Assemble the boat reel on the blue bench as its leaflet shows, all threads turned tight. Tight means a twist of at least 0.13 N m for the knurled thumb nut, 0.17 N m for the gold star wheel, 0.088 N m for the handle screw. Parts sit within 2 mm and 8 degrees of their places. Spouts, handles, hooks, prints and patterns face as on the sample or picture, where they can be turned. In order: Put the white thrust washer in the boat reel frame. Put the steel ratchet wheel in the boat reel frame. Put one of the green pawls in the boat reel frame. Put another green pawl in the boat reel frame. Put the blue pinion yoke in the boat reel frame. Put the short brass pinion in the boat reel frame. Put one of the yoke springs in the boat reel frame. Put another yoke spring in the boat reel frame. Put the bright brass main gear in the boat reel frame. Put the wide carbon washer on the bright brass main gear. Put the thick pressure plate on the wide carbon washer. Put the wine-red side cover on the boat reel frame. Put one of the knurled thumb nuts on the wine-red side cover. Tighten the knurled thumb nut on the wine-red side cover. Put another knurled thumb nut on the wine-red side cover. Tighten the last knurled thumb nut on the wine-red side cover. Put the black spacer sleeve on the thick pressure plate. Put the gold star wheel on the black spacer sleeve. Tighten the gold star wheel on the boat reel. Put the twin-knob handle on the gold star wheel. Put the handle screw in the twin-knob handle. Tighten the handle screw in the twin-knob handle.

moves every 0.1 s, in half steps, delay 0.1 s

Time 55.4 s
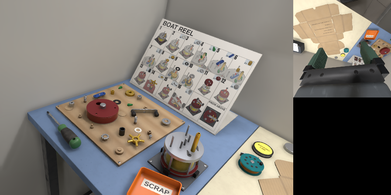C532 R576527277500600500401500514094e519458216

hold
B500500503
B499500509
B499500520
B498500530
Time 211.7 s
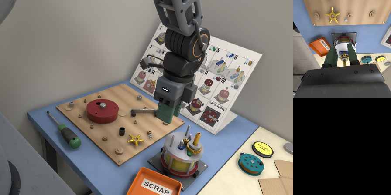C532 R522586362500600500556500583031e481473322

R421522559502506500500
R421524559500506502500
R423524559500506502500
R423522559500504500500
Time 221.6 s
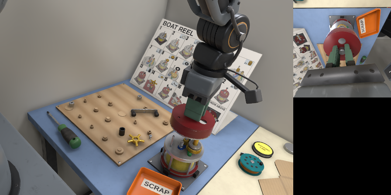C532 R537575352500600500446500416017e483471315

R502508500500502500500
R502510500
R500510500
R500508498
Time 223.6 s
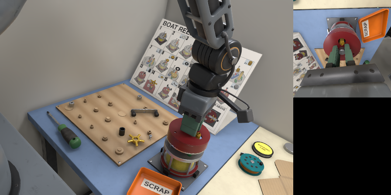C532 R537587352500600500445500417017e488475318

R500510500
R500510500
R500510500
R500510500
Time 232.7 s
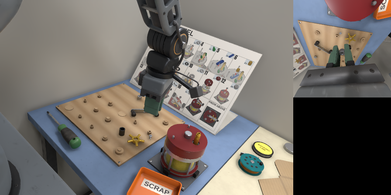C532 R515590372500600500461500408016e479476329

R590474461500492500500
R576480466
R559488472500496498500
R537502483
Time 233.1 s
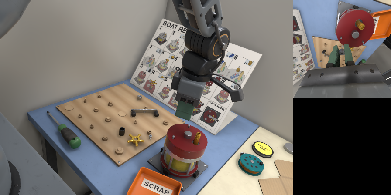C532 R536584363499600501466500406016e486477323

R519510492
R507508496
R502504500
hold
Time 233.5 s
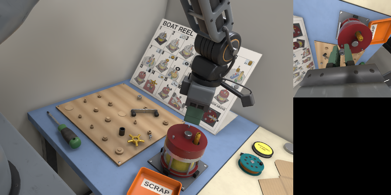C532 R540585361500600500467500406016e489478322

hold
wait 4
R500504500
R500510500500498500500
R500512500
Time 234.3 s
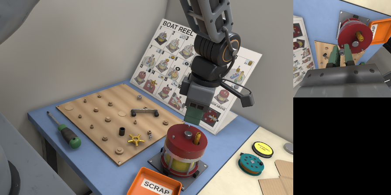C532 R540586361500600500467500406016e489479322

R500510500
R500510500
R500510500
R500510500
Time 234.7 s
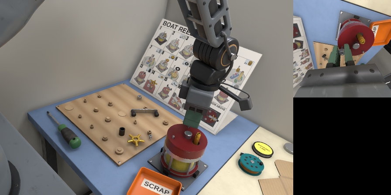C532 R539588361500600500468500405016e490480323

R500510500
R500508500
R500504502
hold
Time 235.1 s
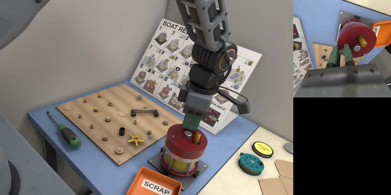C532 R539591361500600500468500405016e491481324

hold
R500500500500500500510
R500500500500500500505
hold
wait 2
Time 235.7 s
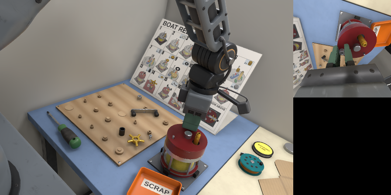C532 R539591361500600500468500405016e491481324

hold
R498500500
R496500501
R496500501500500500489
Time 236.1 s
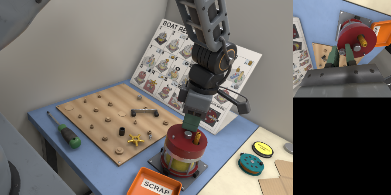C532 R539591361500600500468500405021e491481324

hold
hold
hold
R500500500500524500500
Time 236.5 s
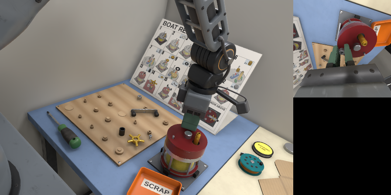C532 R539591361500600500468500405016e491481324

R500500500500566500500
R500500500500594500500
R500500500500602500500
R500500500500602500500
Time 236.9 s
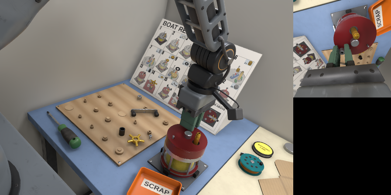C532 R539591361500600500425500434016e491481324

R498500500500602500500
R498500500500604502500
R500500500500604502500
R500500500498602500500
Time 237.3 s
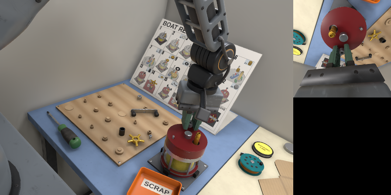C532 R539591361500600500400500496016e491481324

R500500500500602502500
R500500502500604502500
R500500502500604500500
R500500502500604500500
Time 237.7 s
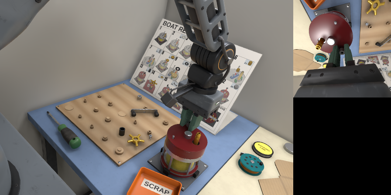C532 R539591361500600500434500575016e491481324

R500500502500604500500
R500500502500604500500
R500500500500602500500
R500500500500602500500
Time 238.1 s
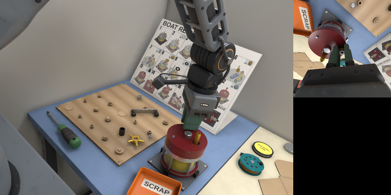C532 R539591361500600500506500600016e491481324

R500500500500604500500
R500500500500604500500
R500500500500602500500
R500500500500602500500
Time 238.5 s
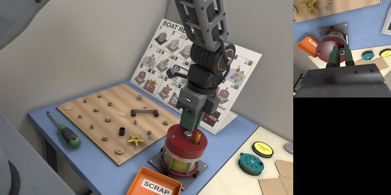C532 R539591361500600500575500567016e491481324

R500500500500604500500
R500500500500604500500
R500500500500604500500
R500500500500604500500
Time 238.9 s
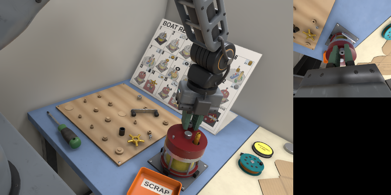C532 R539591361500600500600500494016e491481324

R500500500500602500500
R500500500500578500500
R500500500500538500500
hold
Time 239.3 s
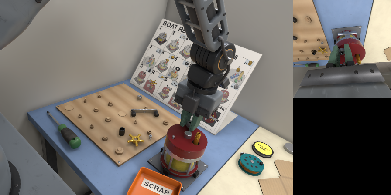C532 R539591361500600500577500436016e491481324

hold
R500500500500500500510
R500500500500500500505
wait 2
R500500500500492500500
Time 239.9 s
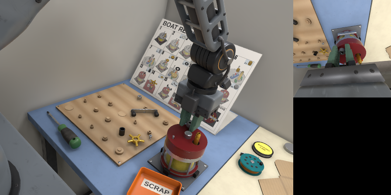C532 R539591361500600500576500434024e491481324

R500500500500456500500
R500500500500418500500
R500500500500402500500
R500500500500398500500
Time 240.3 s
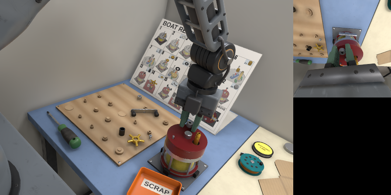C532 R539591361500600500592500462021e491481324

R500500500500396500500
R500500500500396502500
R500500500500398502500
R500500500500398500500
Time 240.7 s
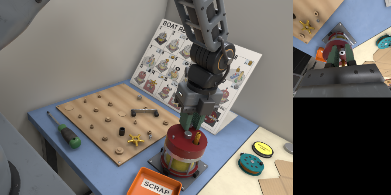C532 R539591361500600500596500529021e491481324

R500500500500396500500
R500500500502396500500
R500500500502398500500
R500500500500398500500
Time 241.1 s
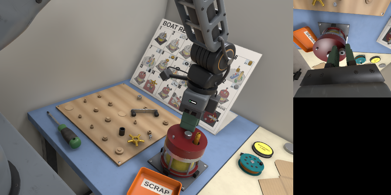C532 R539591361500600500539500592021e491481324

R500500500500396500500
R500500500500396500500
R500500500500398500500
R500500500500398500500
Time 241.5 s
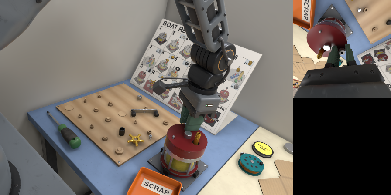C532 R539591361500600500472500596021e491481324

R500500500500398500500
R500500500500398500500
R500500500500396500500
R500500500500396500500
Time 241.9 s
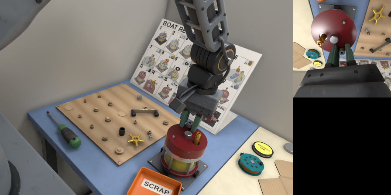C532 R539591361500600500408500540021e491481324

R500500500502398500500
R500500500502398500500
R500498500500398500500
R500498500500396500500
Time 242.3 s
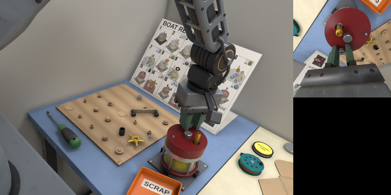C532 R539591361500600500407500464021e491481324

R500500500500396500500
R500500500500398500500
R500500500500398500500
R500500500502398500500
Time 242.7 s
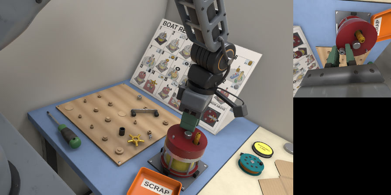C532 R539591361500600500460500409021e491481324

R500500500502396500500
R500500500500404500500
R500500500500440500500
hold
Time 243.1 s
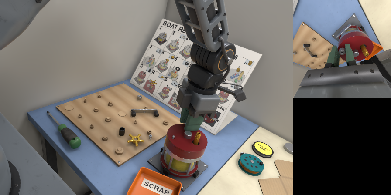C532 R539591361500600500534500406021e491481324

hold
R500500500500500500489
hold
hold
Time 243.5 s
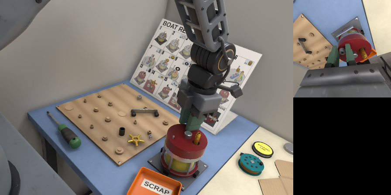C532 R539591361500600500543500410021e491481324

hold
R500500500500508500500
R500500500500548500500
R500500500500588500500
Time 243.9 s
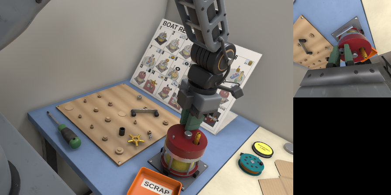C532 R539591361500600500541500409016e491481324

R500500500500606500500
R500500500500610500500
R500500500500610500500
R500500500500610500500
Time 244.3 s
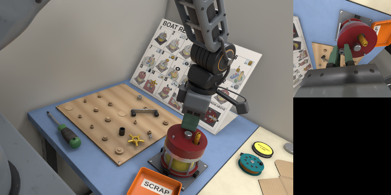C532 R539591361500600500459500409016e491481324

R500500500498610500500
R500500500498610500500
R500500500500610500500
R500500500500610500500
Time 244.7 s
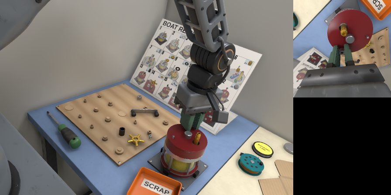C532 R539591361500600500405500470016e491481324

R500500500500610500500
R500500500500610500500
R500500500500610500500
R500500500500610502500
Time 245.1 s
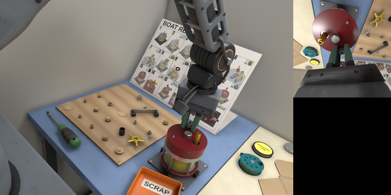C532 R539591361500600500409500541016e491481324

R500500500500610502500
R500500500500610500500
R500500500500610500500
R500500500500610500500
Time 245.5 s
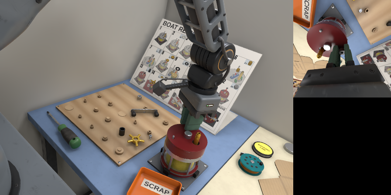C532 R539591361500600500469500595016e491481324

R500500500500610500500
R500500500500610500500
R500500500500610500500
R500500500500610500500
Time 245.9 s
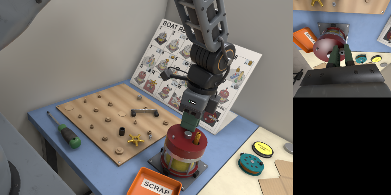C532 R539591361500600500559500581016e491481324

R500500500500610500500
R500500500500610500500
R500500502500610500500
R500500502500610500500
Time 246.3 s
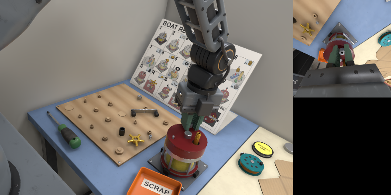C532 R539591361500600500598500521016e491481324

R500500502500610500500
R500500502500604500500
R500500502500564500500
R500500500500522500500
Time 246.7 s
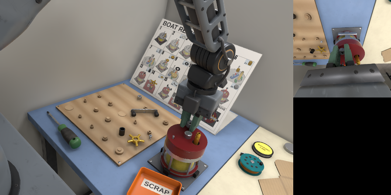C532 R539591361500600500579500439016e491481324

hold
hold
R500500502500500500510
R500500502500500500505
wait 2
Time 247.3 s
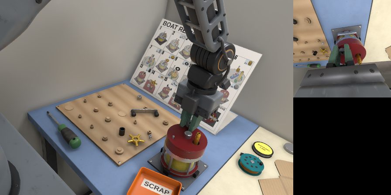C532 R539591361500600499576500435016e491481324

R500500500
hold
R500500500500492500500
R500500500500454500500
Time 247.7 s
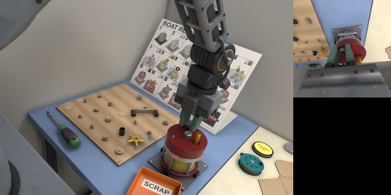C532 R539591361500600500577500436021e491481324

R500500500500412500500
R500500500502394500500
R500500500502390500500
R500500498500390500500
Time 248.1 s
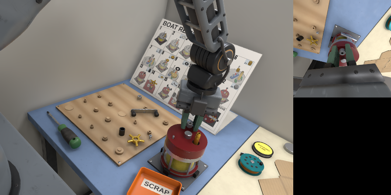C532 R539591361500600500600500495021e491481324

R500500500498390500500
R500500500500390500500
R500500500500390500500
R500498500500390500500
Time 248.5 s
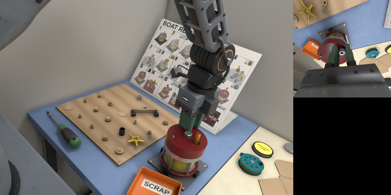C532 R539591361500600500571500571021e491481324

R500500500500388500500
R500500500500390500500
R500500500500390500500
R500500500500390500500
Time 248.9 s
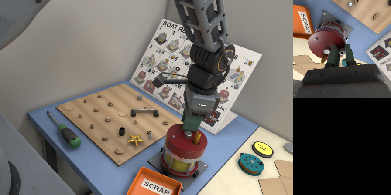C532 R539591361500600500494500600021e491481324

R500500500500390500500
R500500500500390500500
R500500500500390500500
R500500500500390500500
